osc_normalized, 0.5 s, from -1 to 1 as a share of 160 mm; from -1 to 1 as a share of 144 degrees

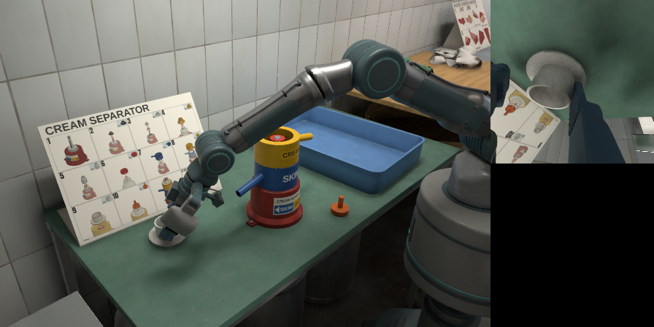R 622 575 34, 40 28 -87, -57 82 0, 82. Base. Camera 36 1102 637, 50 -73 -47, -83 -56 0

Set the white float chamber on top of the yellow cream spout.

[-0.004, -0.001, -0.001, 0.000, 0.000, 0.000, -0.21, 0.000, 0.000, 0.000]
